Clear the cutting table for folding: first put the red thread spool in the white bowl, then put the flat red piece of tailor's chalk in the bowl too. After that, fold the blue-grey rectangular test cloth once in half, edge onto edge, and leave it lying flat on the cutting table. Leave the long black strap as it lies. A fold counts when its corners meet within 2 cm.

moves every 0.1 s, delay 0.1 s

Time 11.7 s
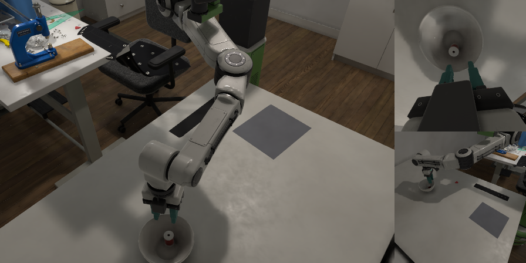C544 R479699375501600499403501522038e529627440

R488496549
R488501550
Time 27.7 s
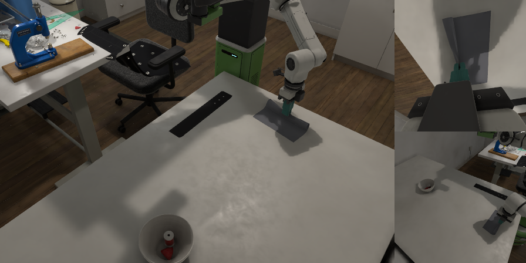C544 R590716496500600500427500432002e567614562

R511513511500500500520
R507507507
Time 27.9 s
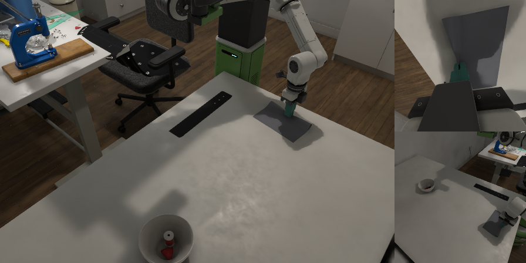C544 R593720499500600500427500432002e567615562

R502505503
hold
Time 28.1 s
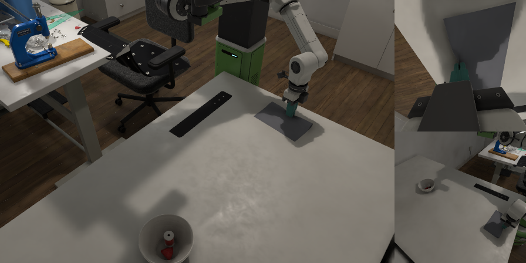C544 R595722501500600500427500432002e566616562

hold
hold
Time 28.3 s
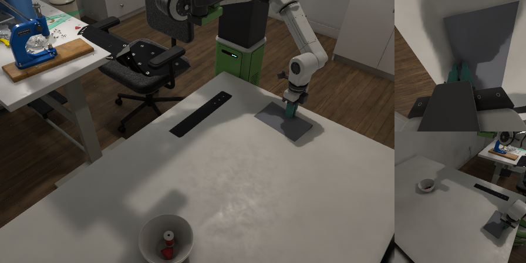C544 R595722501500600500427500432015e566617562

hold
hold
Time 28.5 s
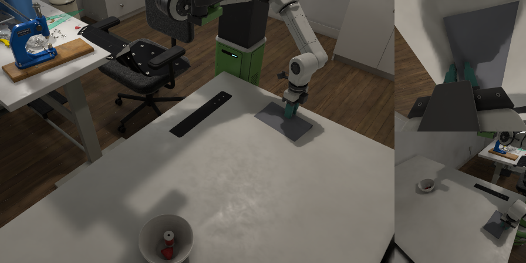C544 R595722501500600500427500432022e566617562

hold
R500490500
R500479500501501500540e502480499
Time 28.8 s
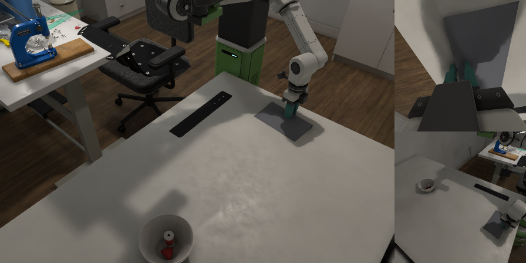C544 R595722501500600500427500432022e566617562

R500469500501501500540e501467497
R500462499500500500540e500457495
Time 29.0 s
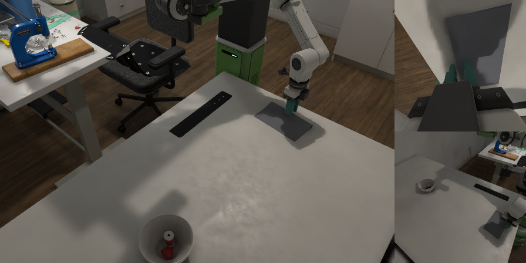C544 R595714501500600501426501433022e567609562

R499457500500500500540e496454498
R500455500500500500540e494455497
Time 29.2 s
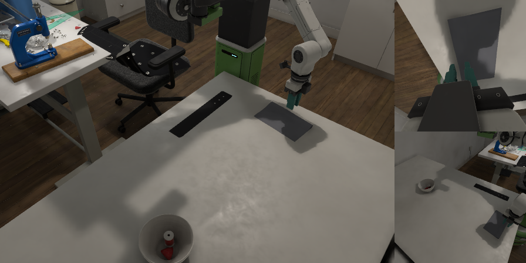C544 R595708501501600501426501432023e566604562

R500463500500500501540e493465499
R500471499500500501540e494473498
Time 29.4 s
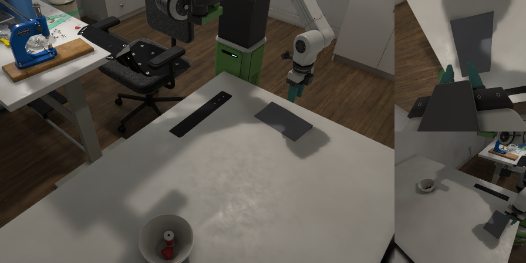C544 R595698501501600501426501432040e565594561

R500481500500500501540e496483498
R500489500500500500540
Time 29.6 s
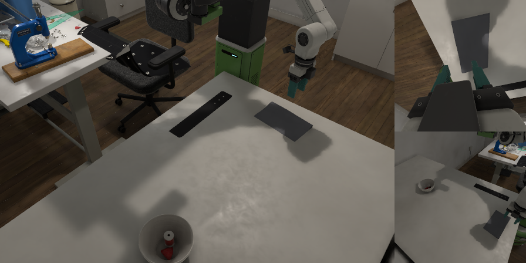C544 R595692500500600501426500432062e563586560

R500495500
hold
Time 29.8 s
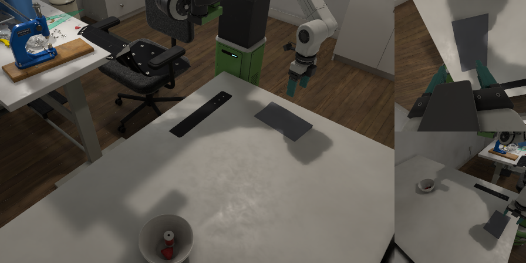C544 R595691500500600501426501432080e563585560

hold
hold
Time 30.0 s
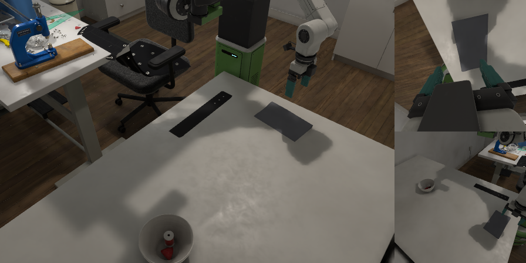C544 R595691500500600501426501432093e563585560

hold
hold
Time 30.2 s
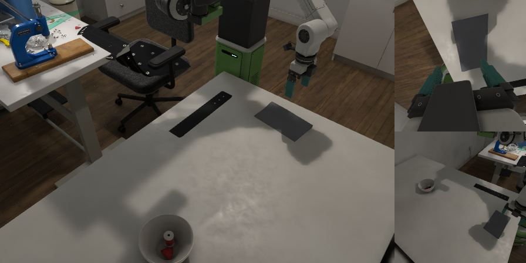C544 R595691500500600501426501432093e563585560

hold
hold
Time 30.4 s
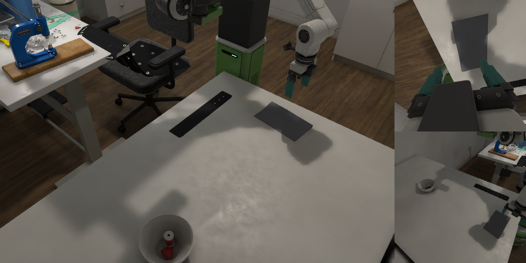C544 R595691500500600501426501432093e563585560

hold
hold
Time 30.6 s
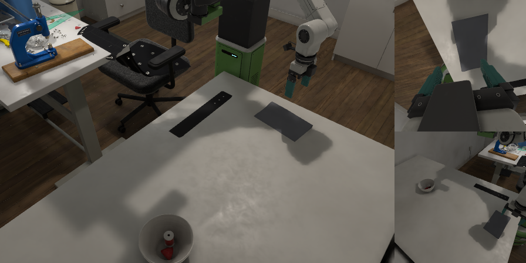C544 R595691500500600501426501432093e563585560

hold
hold
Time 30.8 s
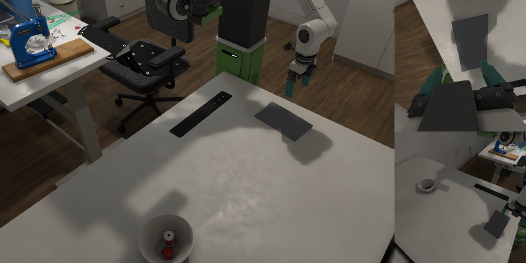C544 R595691500500600501426501432093e563585560

done
